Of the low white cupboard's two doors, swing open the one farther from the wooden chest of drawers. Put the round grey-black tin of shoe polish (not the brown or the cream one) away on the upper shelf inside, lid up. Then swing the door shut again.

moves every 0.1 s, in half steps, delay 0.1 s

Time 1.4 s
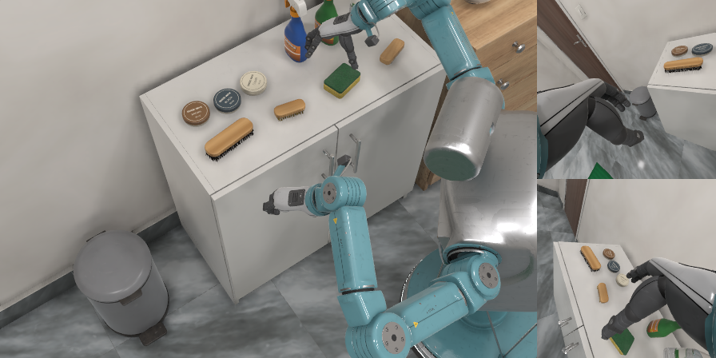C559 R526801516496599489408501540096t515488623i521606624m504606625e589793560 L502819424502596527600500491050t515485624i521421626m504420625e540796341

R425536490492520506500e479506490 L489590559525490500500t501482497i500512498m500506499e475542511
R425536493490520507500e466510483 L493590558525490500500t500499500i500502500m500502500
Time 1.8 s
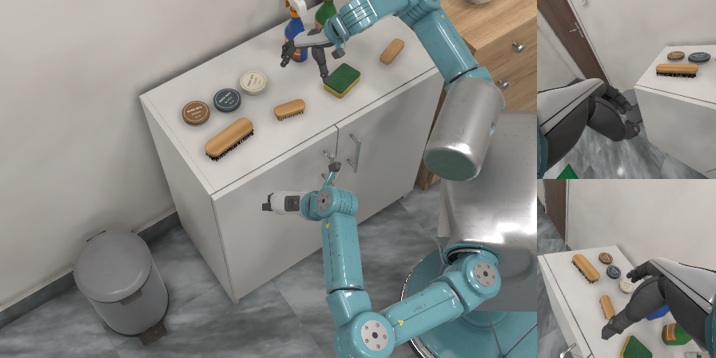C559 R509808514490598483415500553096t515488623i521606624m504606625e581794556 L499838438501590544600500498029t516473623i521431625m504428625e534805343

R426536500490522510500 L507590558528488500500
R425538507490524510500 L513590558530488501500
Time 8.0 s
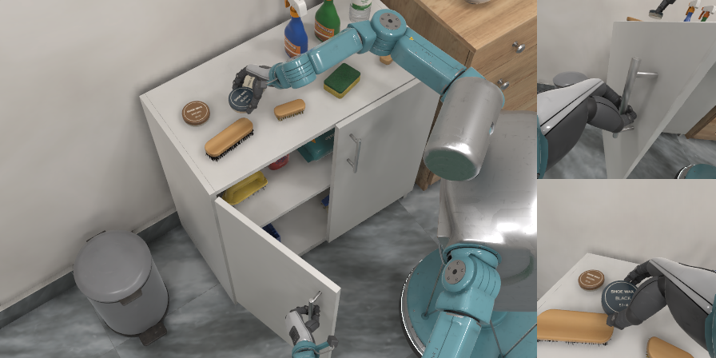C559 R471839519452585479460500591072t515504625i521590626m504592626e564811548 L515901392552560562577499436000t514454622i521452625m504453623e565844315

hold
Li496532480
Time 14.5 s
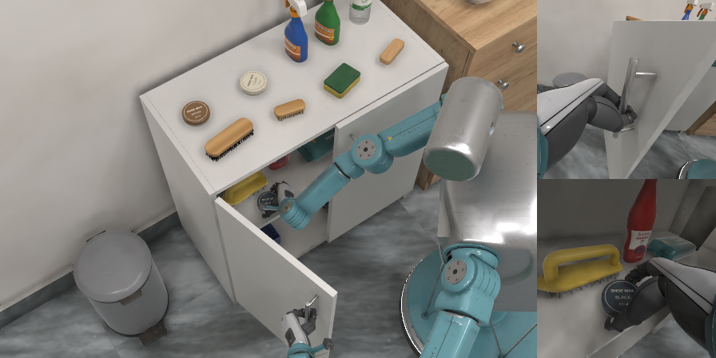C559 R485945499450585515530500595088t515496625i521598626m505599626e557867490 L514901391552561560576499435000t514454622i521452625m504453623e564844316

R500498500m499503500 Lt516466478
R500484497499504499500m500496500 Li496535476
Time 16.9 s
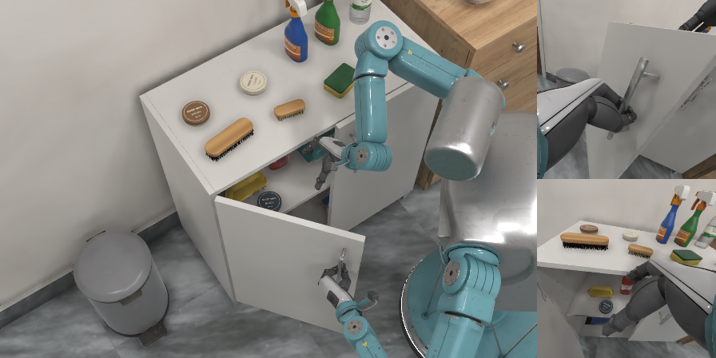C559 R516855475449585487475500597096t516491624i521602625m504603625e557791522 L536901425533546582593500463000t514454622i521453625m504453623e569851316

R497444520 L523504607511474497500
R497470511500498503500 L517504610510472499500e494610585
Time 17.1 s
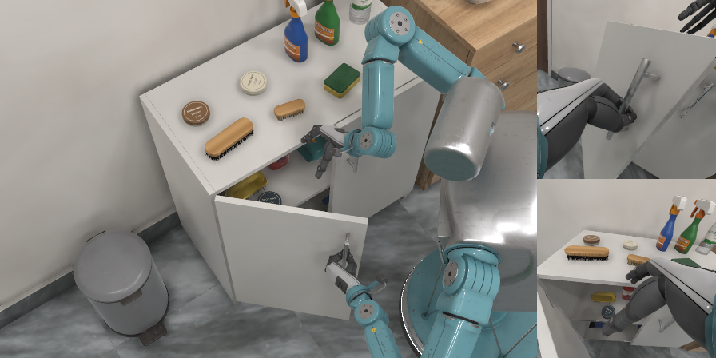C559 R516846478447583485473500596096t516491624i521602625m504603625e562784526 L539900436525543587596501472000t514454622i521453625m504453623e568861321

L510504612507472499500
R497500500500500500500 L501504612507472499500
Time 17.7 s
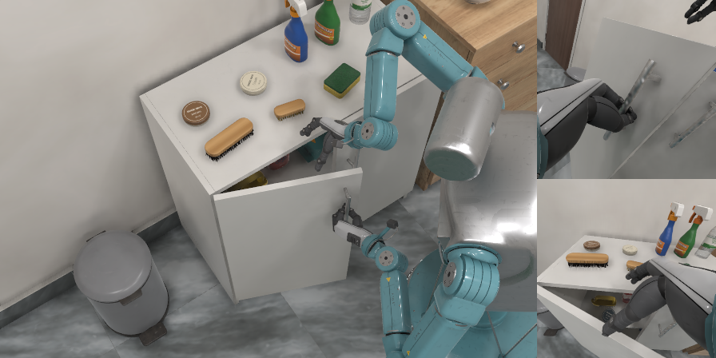C559 R515842479446583484472500596096t516491624i521602625m504603625e565783528 L539900471498535594600500502000t514454622i521453624m504453623e570891354

L472506591503476500500e516526617
L473504575501480501500
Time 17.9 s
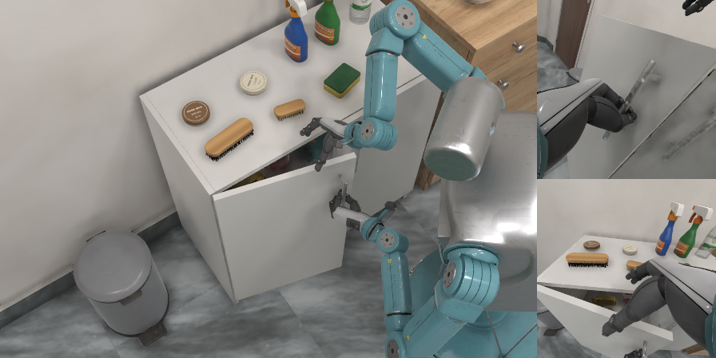C559 R515842479446583484472500596096t516491624i521602625m504603625e564783528 L537900481490534593599500511000t514454622i521453624m504453623e572896368

L476504561501484501500
L479504547501488501500
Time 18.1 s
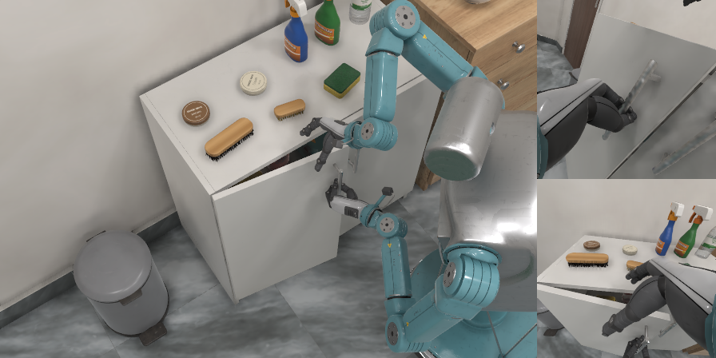C559 R515842479446583484472500596096t516491624i521602625m504603625e564783528 L534900490483534593598500518000t514454622i521453624m504453623e573898379

L483504534501490501500
L487504524501492501500
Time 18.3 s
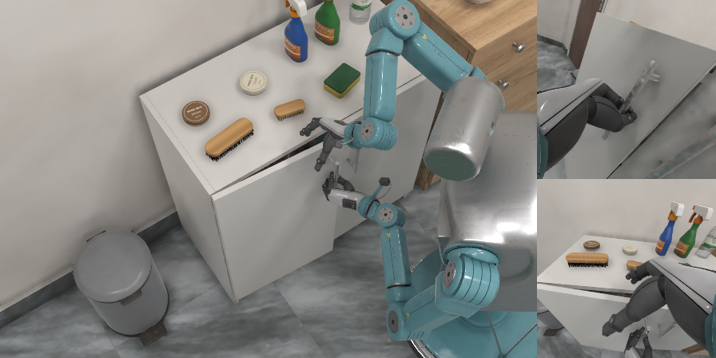C559 R515842479446583484472500596096t516491624i521602625m504603625e564783528 L532900495479533592597500523000t514454622i521453624m504453623e575898386

L489504517500494500500
L492504511500496500500
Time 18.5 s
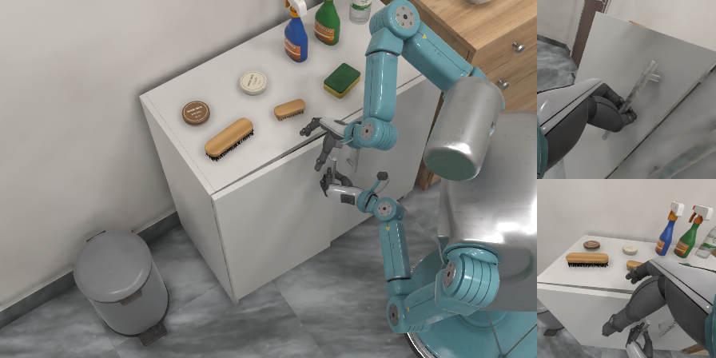C559 R515842479446583484472500596096t516491624i521602625m504603625e564783528 L530900498476533591597500526000t514454622i521453624m504453623e575898390

L494506508499496501500e496498513
L496504504
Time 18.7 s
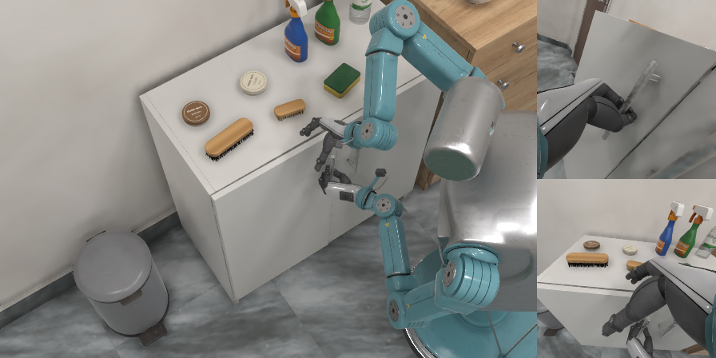C559 R515842479446583484472500596096t516491624i521602625m504603625e564783528 L529900500474533591596500527000t514454622i521453624m504453623e576898393

hold
L497504500501500501500i496533477
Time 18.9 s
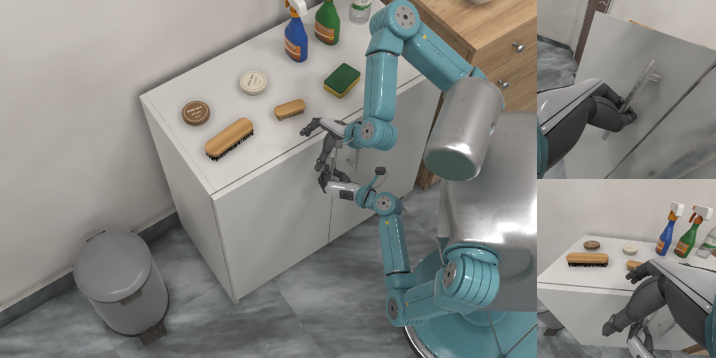C559 R515842479446583484472500596096t516491624i521602625m504603625e564783528 L529900500473533590596500528000t514454622i521453624m504453623e575898394

hold
hold
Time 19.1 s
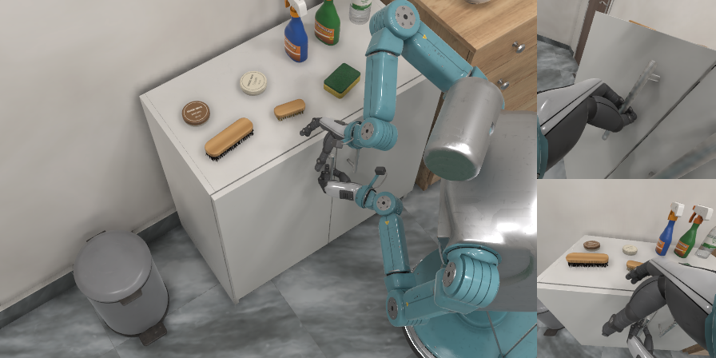C559 R515842479446583484472500596096t516491624i521602625m504603625e564783528 L529900500473533591596500528000t514454622i521453624m504453623e575898394

L500506497t513473485i496526484m501507496
L500506494t505491497i498509496m500502499
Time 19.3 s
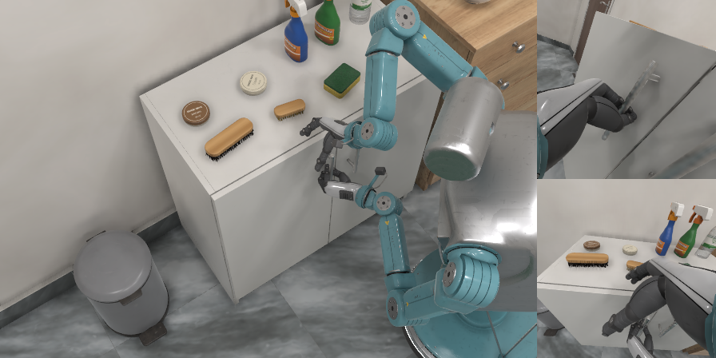C559 R515842479446583484472500596096t516491624i521602625m504603625e564783528 L529900500473532591596500529000t514454622i521453624m504453623e575898394

L500504492t500501500i500499500m499500500
L501504490m499499500
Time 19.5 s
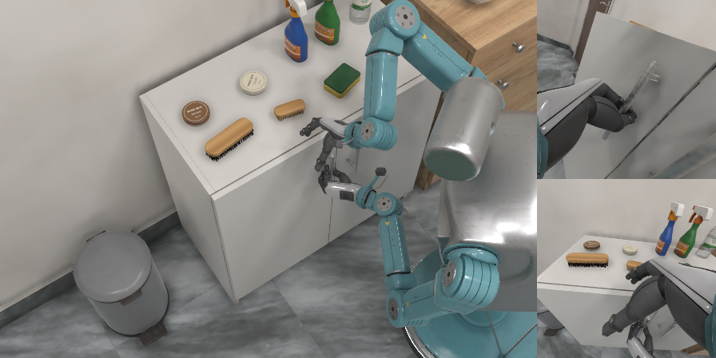C559 R515842479446583484472500596096t516491624i521602625m504603625e564783528 L529900500473532591596500528000t514455623i521450625m505452623e575898393

L501504490t500501500i501501499m500498500
L500502492t500501500i500501499m500497500
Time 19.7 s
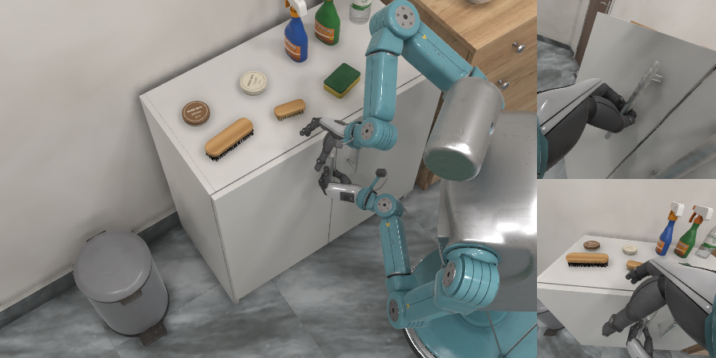C559 R515842479446583484472500596096t516491624i521602625m504603625e564783528 L529901499473533591596500529000t514456623i522449626m504452624e575898392

L500500494t500506500i500494499m500493500
L500500492t500516501i500486501m500488501
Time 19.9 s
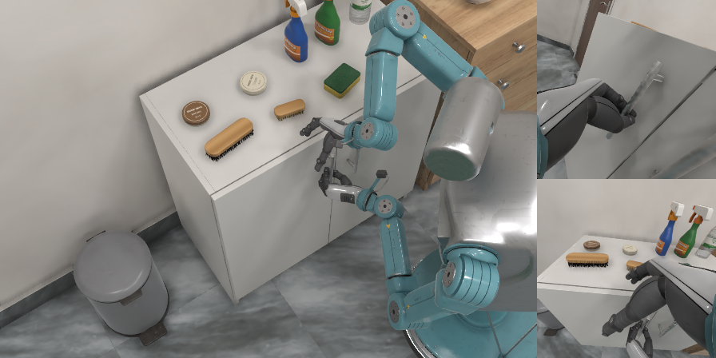C559 R515842479446583484472500596096t516491624i521602625m504603625e564783528 L529901498473532591596500528000t514457623i522449625m504450623e576898392

L501500484t501521501i500483500m500484501
L504500476t501522501i499481500m500479501
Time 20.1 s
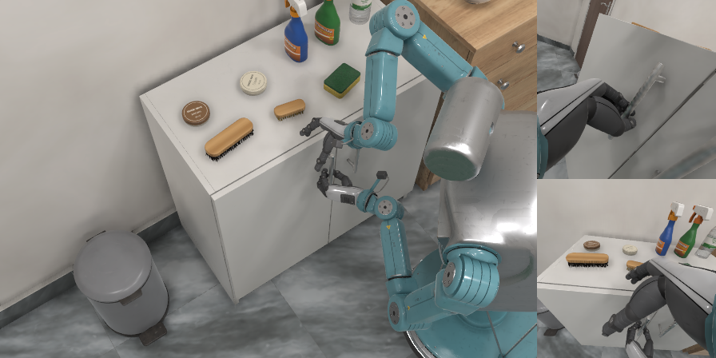C559 R515842479446583484472500596096t516491624i521602625m504603625e564783528 L529901497473533591596500529009t514466623i522440626m504442624e576898391

L501496459t501513501i499487500m500484501
L499494442e494500443
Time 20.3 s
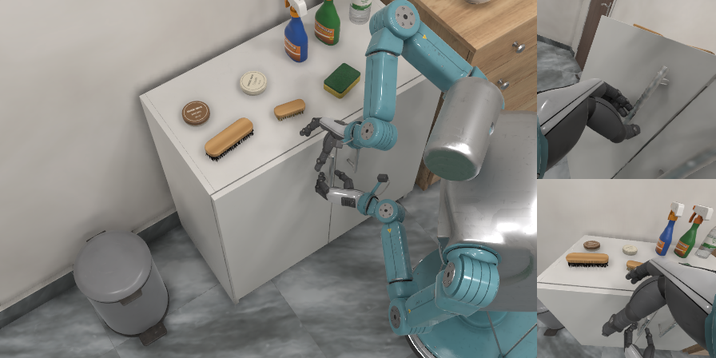C559 R515842479446583484472500596096t516491624i521602625m504603625e564783528 L530900494473533591596501528035t515479624i521429625m504430624e576899388

L489488429i500497500e487496431
L480482424e484492425
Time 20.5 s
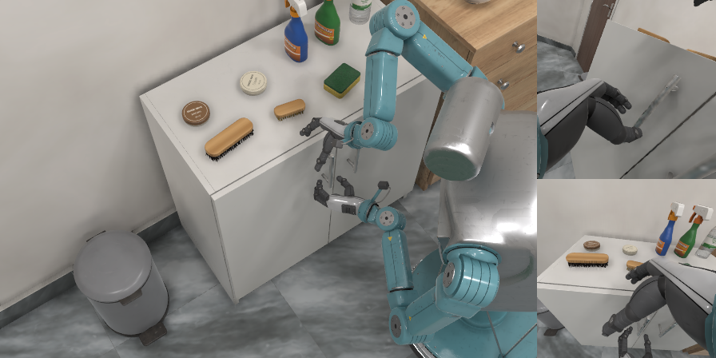C559 R515842479446583484472500596096t516491624i521602625m504603625e565783528 L529900487473533591596500528043t515482624i521425626m504424625e576899382

L473482425e486488426
L470480431e483482432
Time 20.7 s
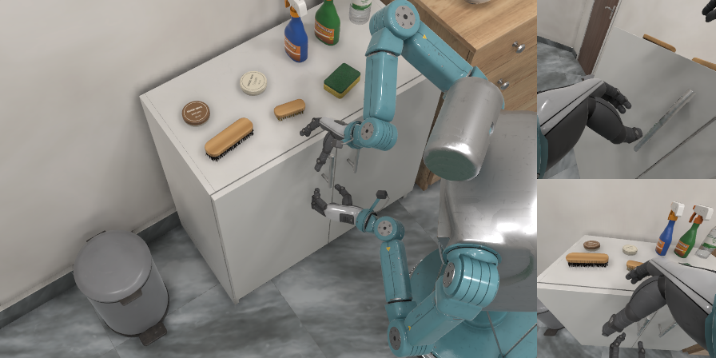C559 R515842479446583484472500596096t516491624i521602625m504603625e564783528 L527898479473533591596500528043t515482624i521424625m504424625e574898375

L472482443e484482445
L477488458e487486459
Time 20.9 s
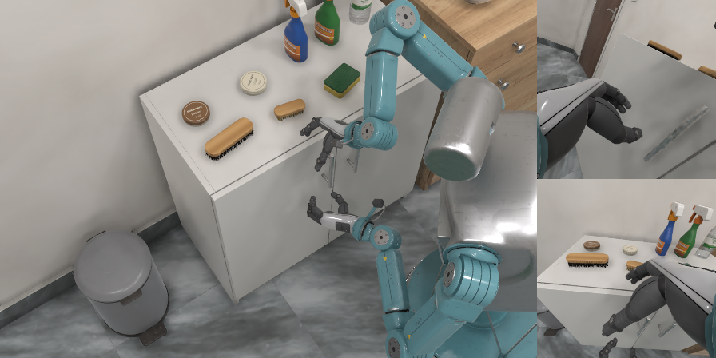C559 R515842479446583484472500596096t516491624i521602625m504603625e565783528 L524895472473532591596500528043t515482624i521424625m504424625e573896367

L487494479
L496498493
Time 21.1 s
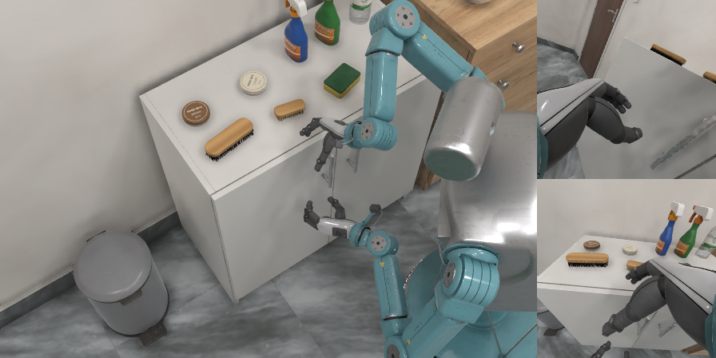C559 R515842479446583484472500596096t516491624i521602625m504603625e564783528 L522894468473533591596501528043t515482624i521424625m504424625e571895363

hold
hold
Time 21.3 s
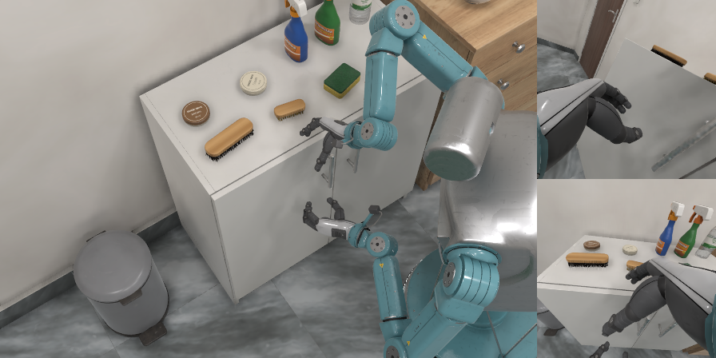C559 R515842479446583484472500596096t516491624i521602625m504603625e564783528 L521894468473532591596501528043t515482624i521424625m504424625e571894362

hold
hold
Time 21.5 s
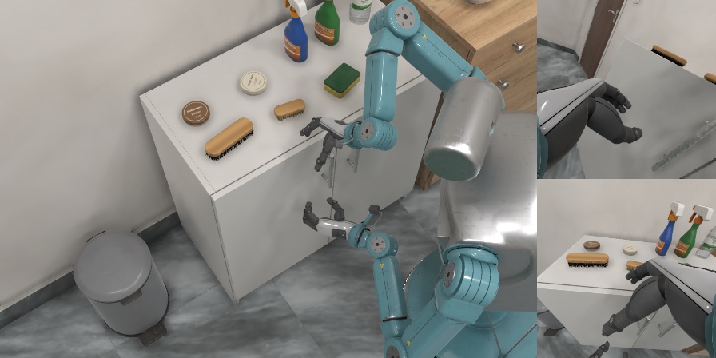C559 R515842479446583484472500596096t516491624i521602625m504603625e564783528 L521894468473532591596501528043t515482624i521424625m504424625e571894362

L500500500
hold
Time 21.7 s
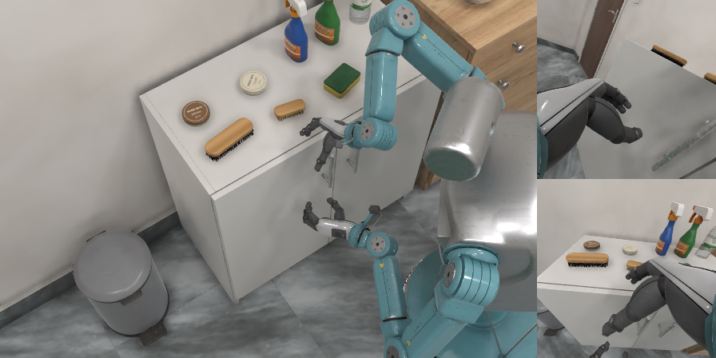C559 R515842479446583484472500596096t516491624i521602625m504603625e564783528 L521894468473532591596501528043t515482624i521424625m504424625e571894362

hold
hold
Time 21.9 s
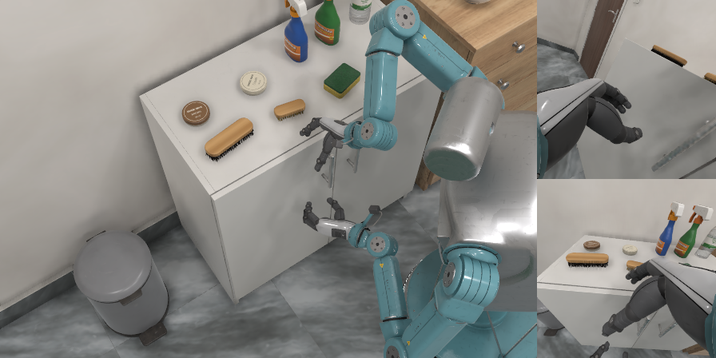C559 R515842479446583484472500596096t516491624i521602625m504603625e564783528 L521894468473532591596500528043t515482624i521424625m504424625e571894362

done
